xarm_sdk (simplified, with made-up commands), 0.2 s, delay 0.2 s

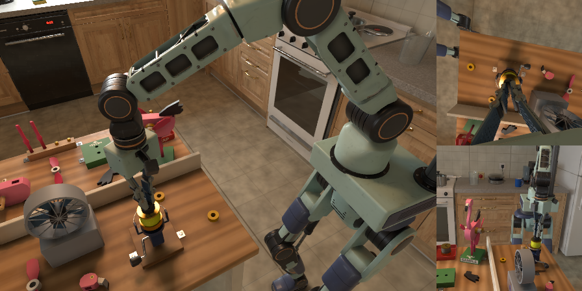R 587 -97 210, 0 0 -100, 85 53 0, 9. Base. Camera 592 390 761, -28 -71 -65, -93 38 -1
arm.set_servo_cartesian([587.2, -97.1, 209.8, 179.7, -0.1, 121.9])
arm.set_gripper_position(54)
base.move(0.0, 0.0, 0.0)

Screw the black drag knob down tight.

arm.set_servo_cartesian([589.5, -96.2, 208.8, 180.4, -0.7, 71.5])
arm.set_gripper_position(0)
